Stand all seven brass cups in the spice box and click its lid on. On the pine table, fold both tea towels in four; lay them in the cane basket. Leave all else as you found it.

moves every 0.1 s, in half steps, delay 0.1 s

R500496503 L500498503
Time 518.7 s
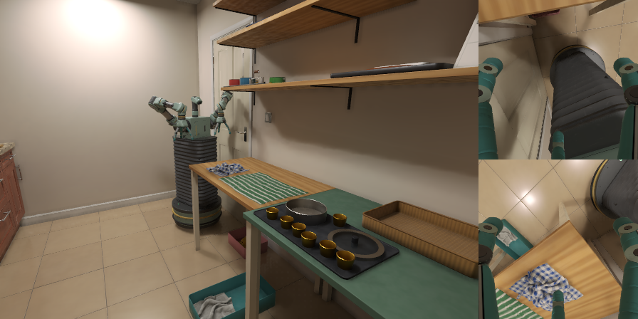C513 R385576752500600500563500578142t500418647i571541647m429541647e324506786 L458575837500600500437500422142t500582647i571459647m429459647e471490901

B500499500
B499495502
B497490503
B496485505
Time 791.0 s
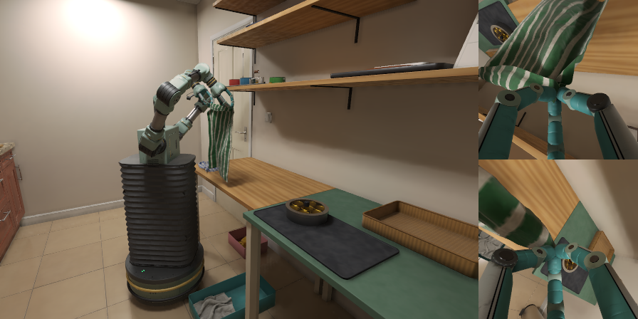C513 R486506616565575511557461428002t500487642i507499646m493498645e413492556 L449506677560576476451559564002t500506646i510494641m495491646e433500745

L496486500
hold
hold
L498498500
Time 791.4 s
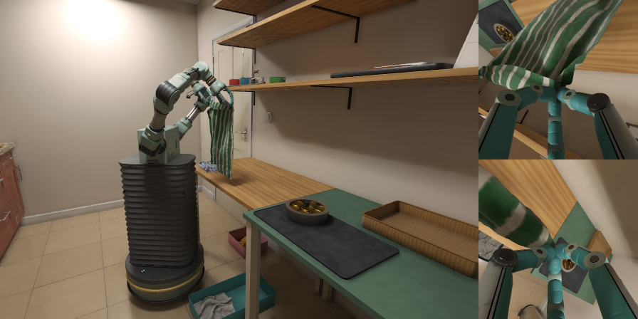C513 R486505616566574511557460428002t500487642i507499646m493498645e412492557 L449505677561575475452560564002t500506646i510494641m495491646e432500746

hold
hold
hold
hold
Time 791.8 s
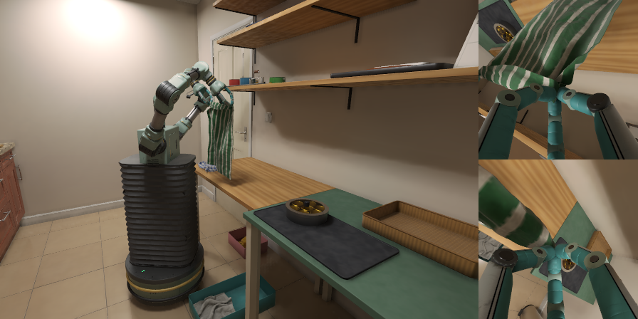C513 R486505616566574511557460428002t500487642i507499646m493498645e412492557 L449505677561575475452560564002t500506646i510494641m495491646e433500746

hold
hold
hold
hold
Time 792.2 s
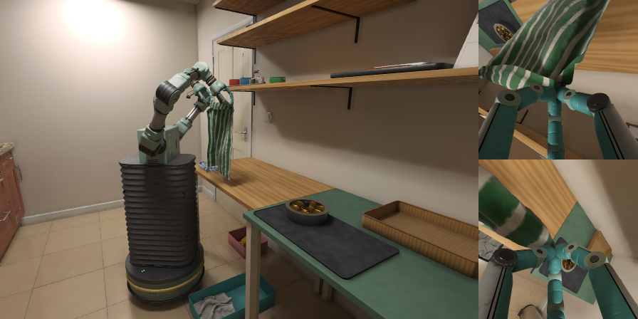C513 R486505616566574511557460428002t500487642i507499646m493498645e412492557 L449505677561575475452560564002t500506646i510494641m495491646e433500746

hold
hold
hold
hold
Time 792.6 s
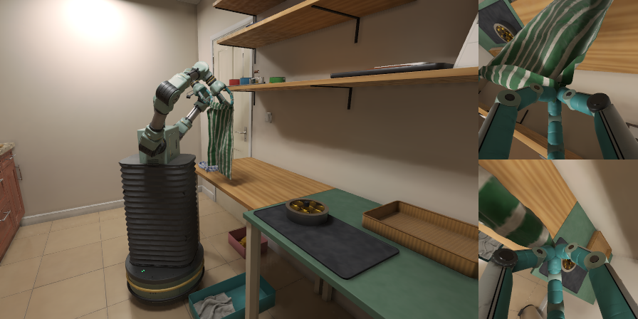C513 R486505616566574511557460428002t500487642i507499646m493498645e412492557 L449505677561575475452560564002t500506646i510494641m495491646e433500746

hold
hold
hold
hold
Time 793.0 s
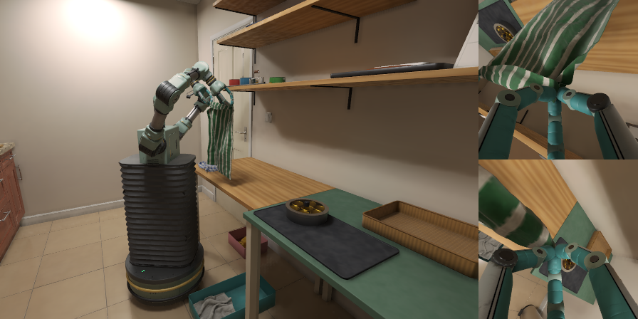C513 R486505616566574511557460428002t500487642i507499646m493498645e412492557 L449505677561575475452560564002t500506646i510494641m495491646e433500746

hold
hold
hold
hold
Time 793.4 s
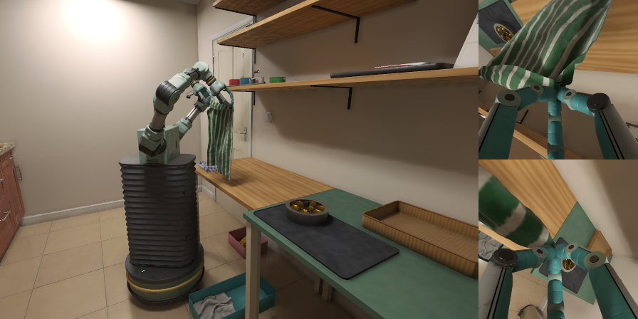C513 R486505616566574511557460428002t500487642i507499646m493498645e412492557 L449505677561575475452560564002t500506646i510494641m495491646e433500746

hold
hold
hold
hold
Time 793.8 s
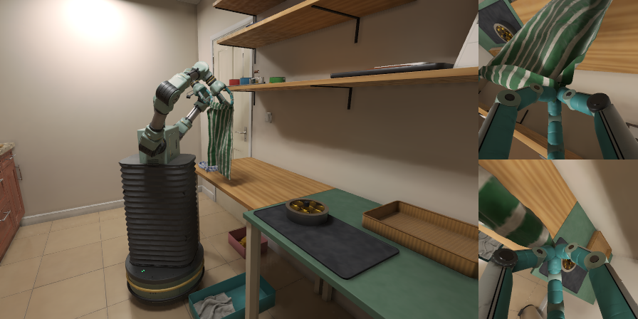C513 R486505616566574511557460428002t500487642i507499646m493498645e412492557 L449505677561575475452560564002t500506646i510494641m495491646e433500746

hold
hold
hold
hold
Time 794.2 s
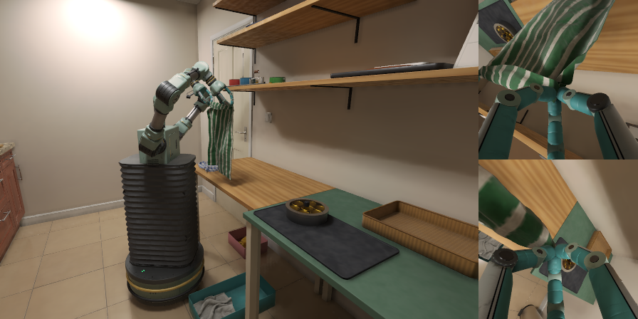C513 R486505616566574511557460428002t500487642i507499646m493498645e412492557 L449505677561575475452560564002t500506646i510494641m495491646e433500746

hold
hold
hold
hold
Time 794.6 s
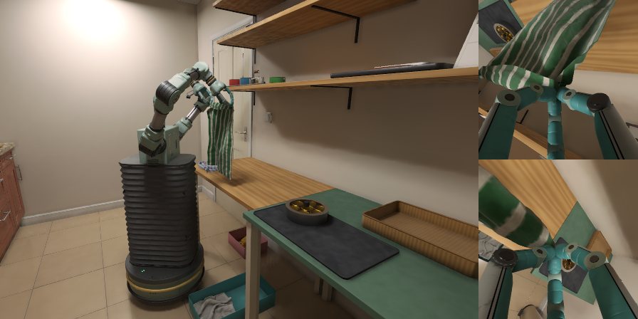C513 R486505616566574511557460428002t500487642i507499646m493498645e412492557 L449505677561575475452560564002t500506646i510494641m495491646e433500746

hold
hold
hold
hold
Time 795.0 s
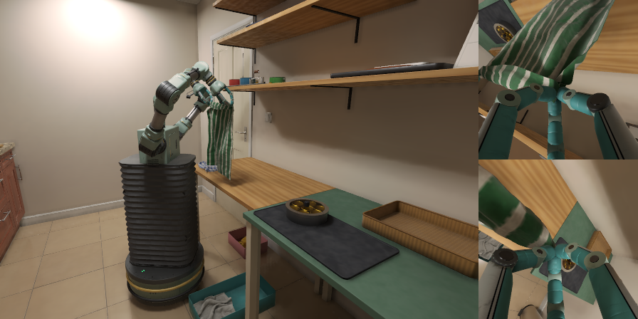C513 R486505616566574511557460428002t500487642i507499646m493498645e412492557 L449505677561575475452560564002t500506646i510494641m495491646e433500746

hold
R498506500 L498506500500498502500
R500516502500500502500 L498516500
R502528504 L502530502502498504500
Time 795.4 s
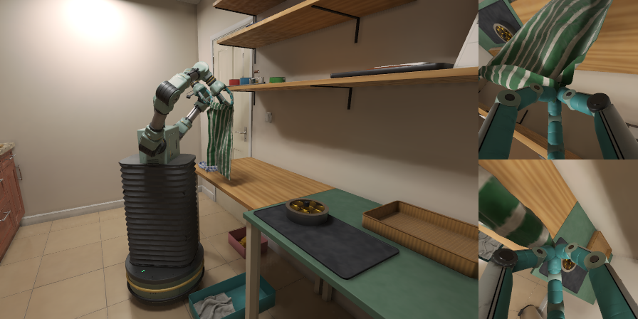C513 R486505616566574511557460428002t500487642i507499646m493498645e412492557 L449505677560576475451560564002t500506646i510494641m495491646e433500746

R508538505500500504500 L508538505504498504500
R517544511500500506500 L517544513506498506500
R527546518503500508500 L527546518508498505500
R540542527503500508500 L540544525510496503500
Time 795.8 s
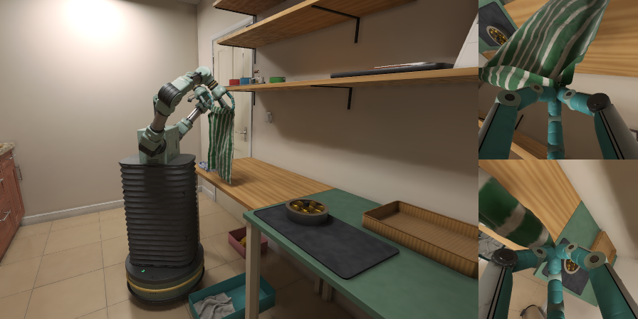C513 R489513617563577511558463428002t500487642i507499646m493498645e417495556 L452513679558578478449556565002t500506646i510494641m495491646e436504747

R549540532502500506500 L548542530512496503500
R553538532500498504500 L551538532510496503500
R550540530500498504500 L549540532510498503500
R548540528502498504500 L548540530508498503500
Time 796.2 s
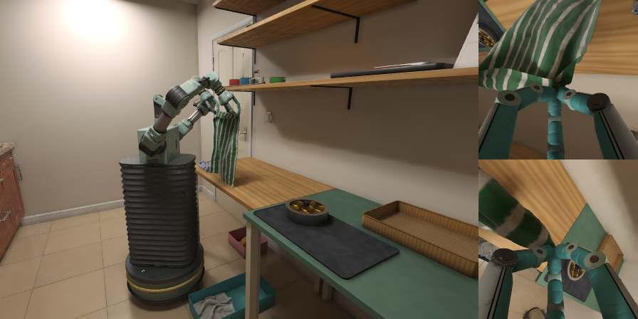C513 R498521623560579512560465428002t500487642i507499646m493498645e425498561 L461521684557581485446551567002t500506646i510494641m495491646e438509752

R548540528 L546540529508498503500
R546540529502500502500 L546542529508496503500
R546542529502500502500 L546542527508498503500
R546544529 L546544527508498503500
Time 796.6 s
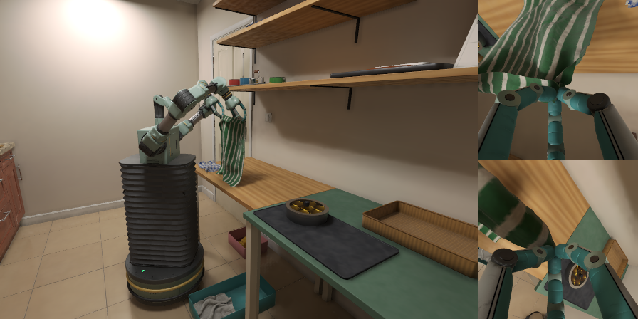C513 R506529628558580513561468428002t500487642i507499646m493498645e432501566 L470529690555583490444546569002t500506646i510494641m495491646e440515756

R546544529502498502500 L544544527508498503500
R544546527 L544546527
R544546525 L542546527506498502500
R542548525502500500500 L542546527504498504500
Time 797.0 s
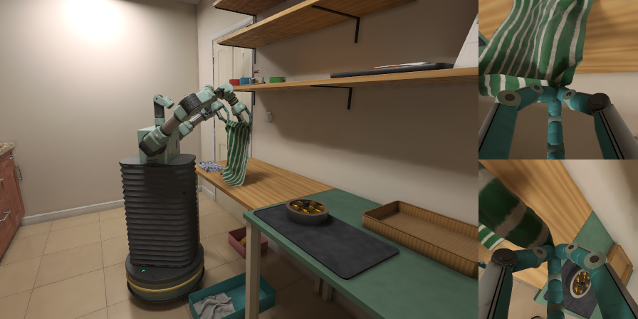C513 R515537633557581514562469428002t500487642i507499646m493498645e439506571 L478537695554584493443542570002t500506646i510494641m495491646e441522759

R542548525 L542548525504498504500
R542550525502500500500 L542548525504498504500
R542548525 L540550525506500504500
R542550525502500500500 L540550525
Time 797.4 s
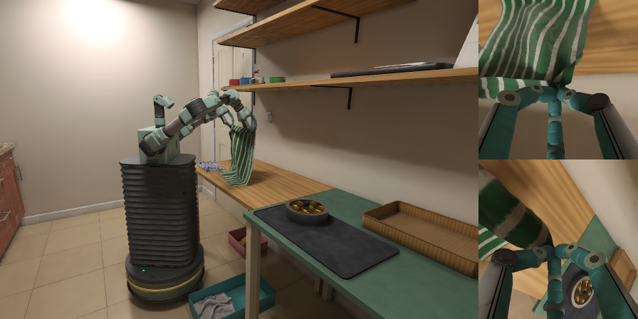C513 R523546638557581515562470428002t500487642i507499646m493498645e445512576 L486546699552585496441539571002t500506646i510494641m495491646e443528762

R540550523 L540550525504498504500
R540550523502498500500 L540550523504498504500
R540550523 L542550523506498504500
R540550523502498498500 L542548523504498504500
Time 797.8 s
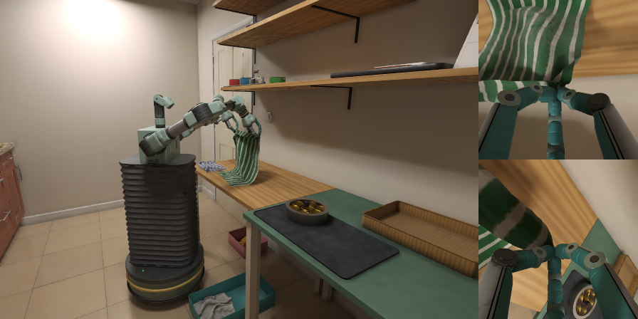C513 R529554642557581516562471428002t500487642i507499646m493498645e449516580 L492555704550587499440536571002t500506646i510494641m495491646e444533764

R540550523504500496500 L542548525505500508500
R540550523504500494500 L540548525503500510500
R540550523504500494500 L540550525503500510500
R540550523 L540550523501498510500
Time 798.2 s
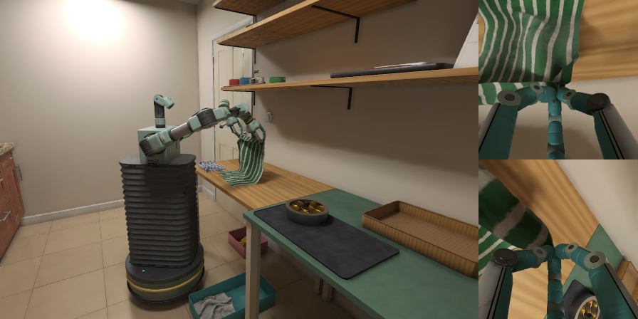C513 R538564647558579518562470427002t500487642i507499646m493498645e455525586 L501565709545589501438531572002t500506646i510494641m495491646e445540766

R540550523504500494500 L542550523503498510500
R540552523 L540550523503500510500
R538552521504500494500 L540550523503500510500
R536546519 L536548521501500508500
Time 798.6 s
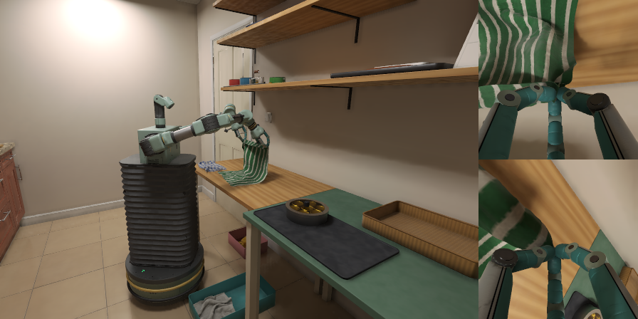C513 R546574652560577519561470427002t500487642i507499646m493498645e458533592 L508574713539592502436526572002t500506646i510494641m495491646e447545765

R531540518502500494500 L532540520501500508500
R525534514502500496500 L525534516502500506500
R519530511502500496500 L521526512502500506500
R515520507 L515520509
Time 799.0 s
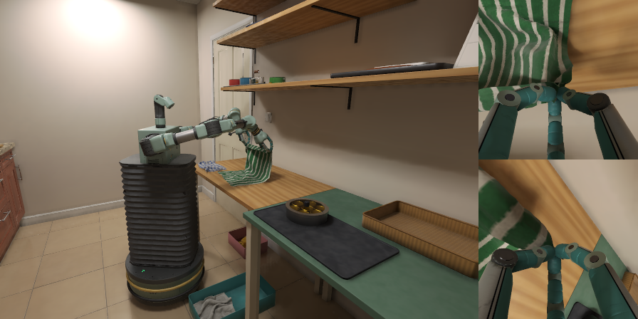C513 R551581655562576520561469427002t500487642i507499646m493498645e460539597 L514582716535594503435522572002t500506646i510494641m495491646e448548765

R510514505502500498500 L510514505
R504506504 L504508502500500502500
hold
hold
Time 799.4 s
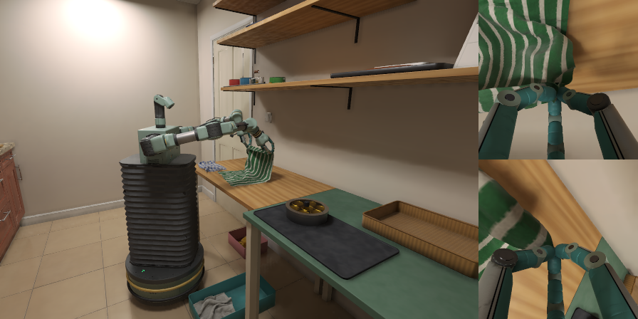C513 R553583656563575520560469426002t500487642i507499646m493498645e461541599 L515584717534594503434521572002t500506646i510494641m495491646e449550764

R496498496 L498496498
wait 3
R496498496
R496498494 L496494498
hold
hold
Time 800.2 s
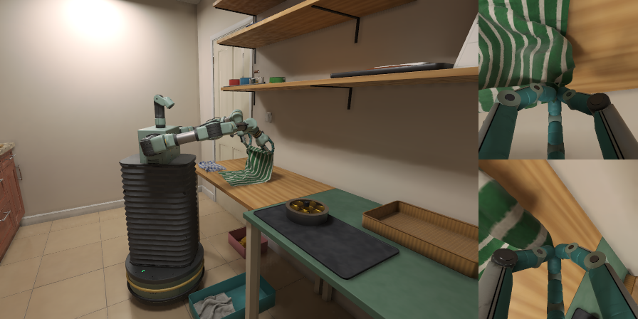C513 R553583656563575520560469426002t500487642i507499646m493498645e461541598 L515584717534594503434521572002t500506646i510494641m495491646e449549764

R496496496
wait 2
R498496498502502500500 L504498502
R500498500504504500500 L512498505502502500500
R500498502506506502500 L523498510504504500500
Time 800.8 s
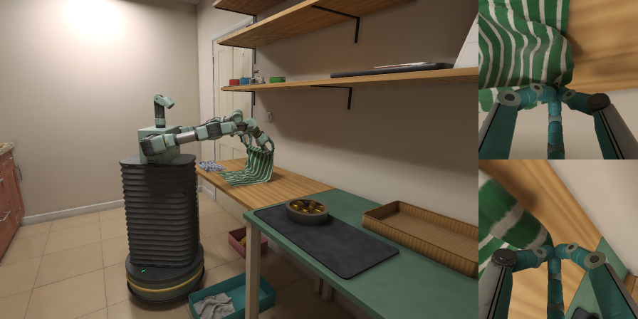C513 R553583656563575520560470426002t500487642i507499646m493498645e461541599 L516584718534594503434521572002t500506646i510494641m495491646e449549764

R502500502508508501500 L531498514504506500500
R502500502508508501500 L535496515504506500500
R504500502508510501500 L537496517504506500500
R502498502508510501500 L537496517504506500500
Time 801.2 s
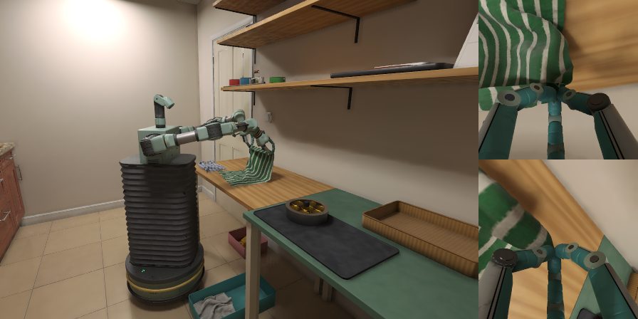C513 R554583656563575521557474422002t500487642i507499646m493498645e461543600 L522584720533594504436520575002t500506646i510494641m495491646e451549762

R502498504508510501500 L537498517504506500500
R502498502508510501500 L535498515504506498500
R502498502508508501500 L533498514504506498500
R500498500508506501500 L527498512
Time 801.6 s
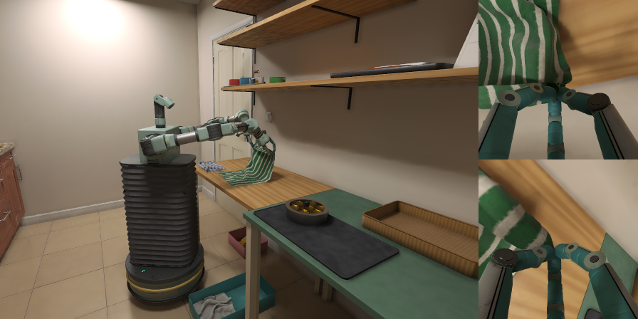C513 R555584657563575520552478418002t500487642i507499646m493498645e461543602 L528584724534594504439518577002t500506646i510494641m495491646e453549759

R500498500506506500500 L519496509502504500500
L510496503
hold
R496498498500500500500
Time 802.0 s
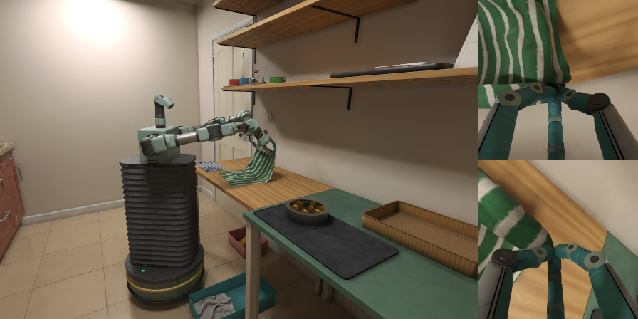C513 R556584658564574521550481415002t500487642i507499646m493498645e461544603 L532584725534594504441518579002t500506646i510494641m495491646e454548757

L496496498
hold
hold
R494496496
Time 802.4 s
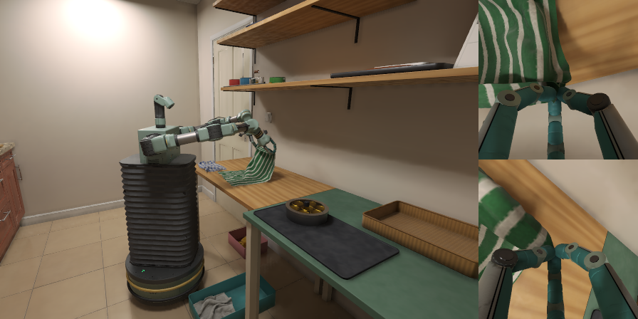C513 R556584658564574521550481415002t500487642i507499646m493498645e461544603 L532584725534594504441518579002t500506646i510494641m495491646e454548758

hold
hold
hold
R500492498502500498500 L502492500502500496500
R504486500504500494500 L506486502502500494500
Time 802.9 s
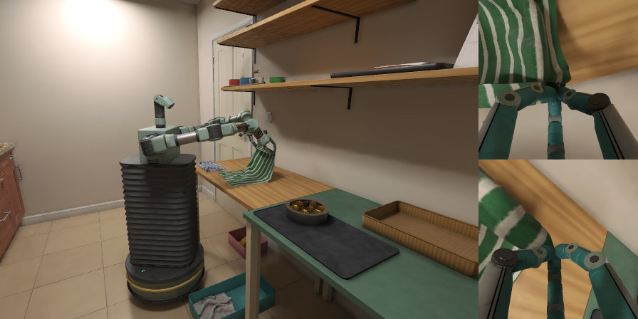C513 R556584658564574521550481415002t500487642i507499646m493498645e461544603 L532584725534594504441518579002t500506646i510494641m495491646e454548758

R508478503503500490500 L510476503501500490500
R512472505505500486500 L514470505503500488500
R514468505505500484500 L516466505503500486500
R516466505507500483500 L518464505503500486500
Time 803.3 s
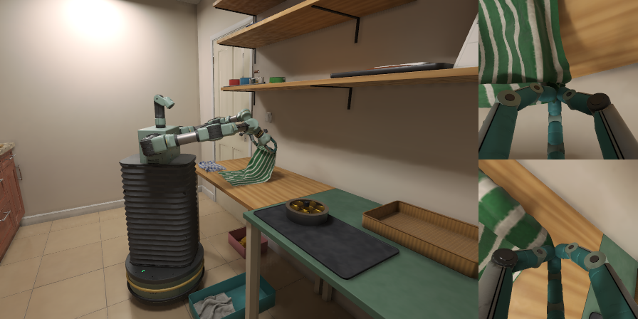C513 R558580659568570523549480415002t500487642i507499646m493498645e461543603 L535580726539592506442520579002t500506646i510494641m495491646e454547758

R516466505507500483500 L518464505503500486500
R518468505507500483500 L518466505503500486500
R516470505505500484500 L516468505503500486500
R514472503505500486500 L514470505503500486500
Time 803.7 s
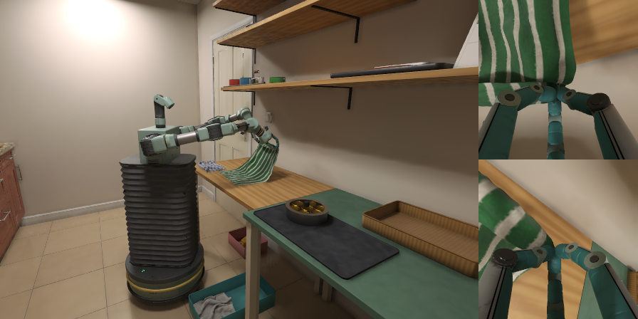C513 R562575660574562525547478414002t500487642i507499646m493498645e461544603 L539575727547588507444524579002t500506646i510494641m495491646e454546757

R510476503505500488500 L512474505
R506480502503500490500 L508480503501500492500
L504486500
hold
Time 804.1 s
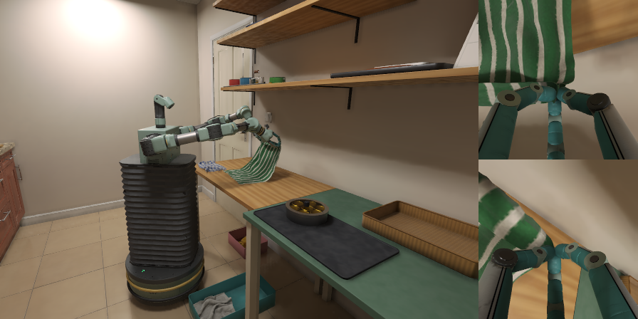C513 R565571661578556526545477414002t500487642i507499646m493498645e461544604 L541571728552585508445526580002t500506646i510494641m495491646e453545757

hold
hold
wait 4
R492504499500500502500 L494504498
R492512499 L492512499500500502500
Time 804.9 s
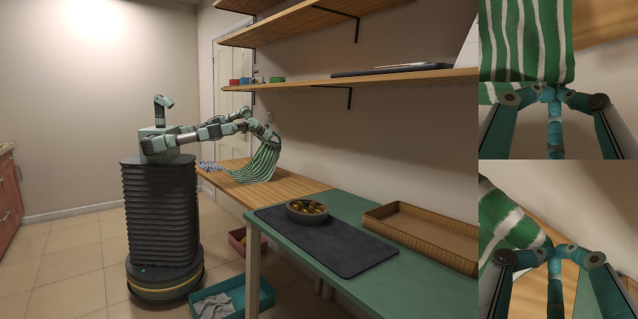C513 R565571661579556526545477414002t500487642i507499646m493498645e461544604 L541571728553585508446526580002t500506646i510494641m495491646e453546758

R488524499498500504500 L488524499498500506500
R486532499496500506500 L486532499499500508500
R480538498495500510500 L480538498499500510500
R476540498495498512500 L474538496499500512500
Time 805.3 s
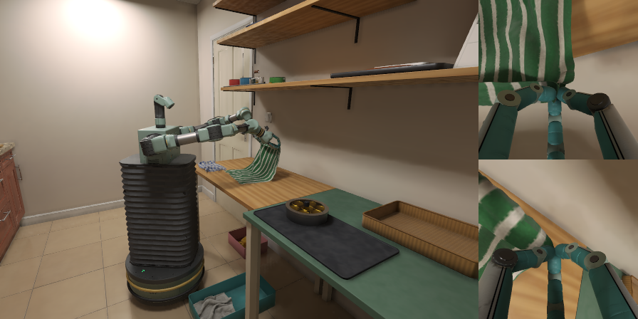C513 R564577661576560525546477414002t500487642i507499646m493498645e461545604 L539577728549587507445525579002t500506646i510494641m495491646e453548759

R470532498495498512500 L465532495497498514500
R465522495495498514500 L461524493497498514500
R459512491493500519500 L457514489497500514500
R451506488494500521500 L451506488497500516500
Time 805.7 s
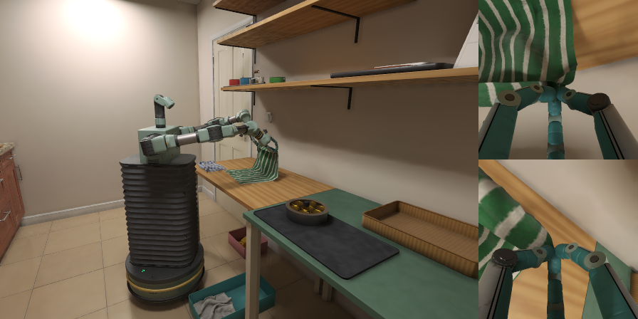C513 R559582661570567524549479415002t500487642i507499646m493498645e462545602 L533582728541591506442521579002t500506646i510494641m495491646e452549760

R445502484494500521500 L445502486497500516500
R438502481494500523500 L443502482497500516500
R438502481494500523500 L442504480497500516500
R440504480492500523500 L444504480497500516500
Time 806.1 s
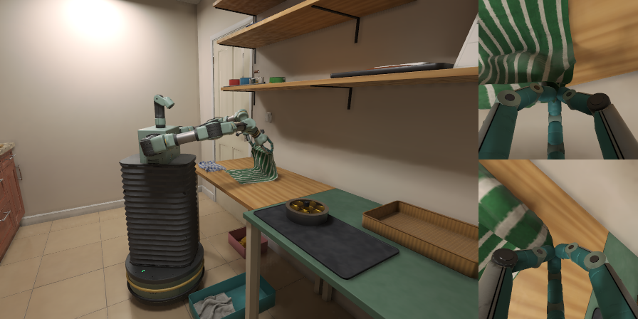C513 R549583658561576521551482416002t500487642i507499646m493498645e461540597 L524583725533594504440517578002t500506646i510494641m495491646e450548762

R447508484492500523500 L447508484497500516500
R451512486494500523500 L451512486497500514500
R453520487494500521500 L453520487499500514500
R453526487494500521500 L455526487499500512500
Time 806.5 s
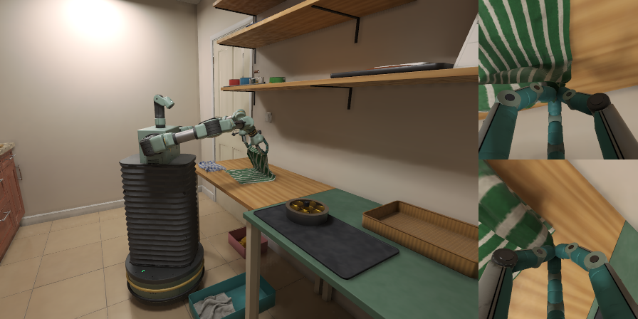C513 R540586656551584518554485417002t500487642i507499646m493498645e460537595 L515586723524597503439513578002t500506646i510494641m495491646e449548764

R455532487494500521500 L457532487499500512500
R457536487494500521500 L457536487499500512500
R459538487494500521500 L457538487499500512500
R459538487494500521500 L459538487499500512500
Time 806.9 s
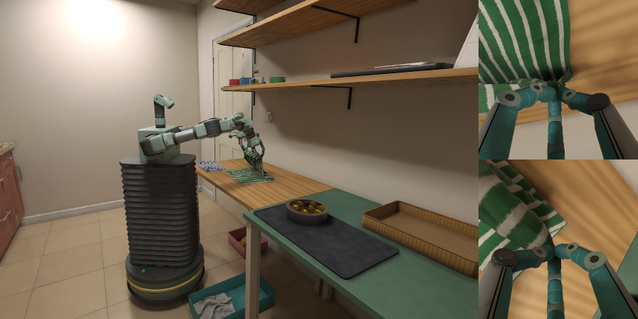C513 R533592654540591514555488417002t500487642i507499646m493498645e460538594 L508592721517598502438509578002t500506646i510494641m495491646e448552766

R459536487494500521500 L459538487497500512500
R459536487493500519500 L459536487497500510500
R459536487493500519500 L459536487499500510500
R459536487493500519500 L461536487499500508500
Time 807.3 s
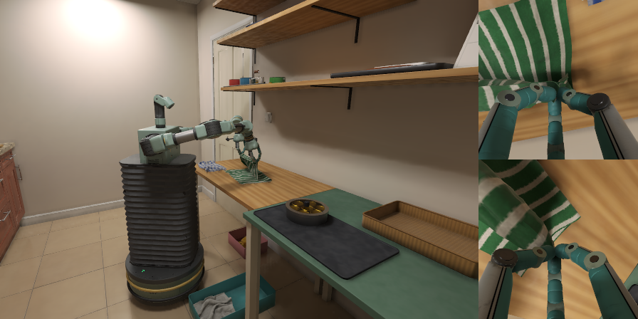C513 R526599652529595510556491418002t500487642i507499646m493498645e460539594 L501599719511599501438506578002t500506646i510494641m495491646e447556768

R461536487495500516500 L461536487499500508500
R461536487495500516500 L461536487499500508500
R461538487495500516500 L461536487501500508500
R461538487493500517500 L461536487501500508500
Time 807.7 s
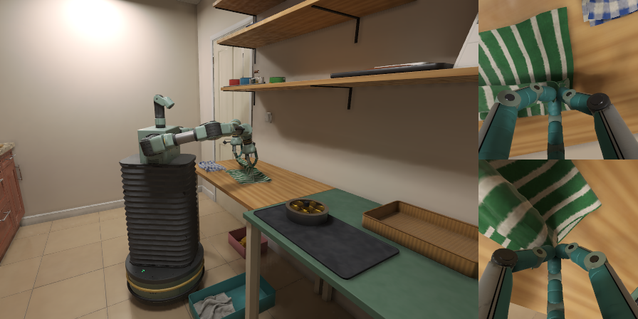C513 R519606650520598507557495418002t500487642i507499646m493498645e461541593 L494606717506600501437503578002t500506646i510494641m495491646e446560769

R463538487493500517500 L461538487499500508500
R463538487495500516500 L463538487498500506500
R467536488495500514500 L467536486
R469532488497500512500 L471530488500502504500
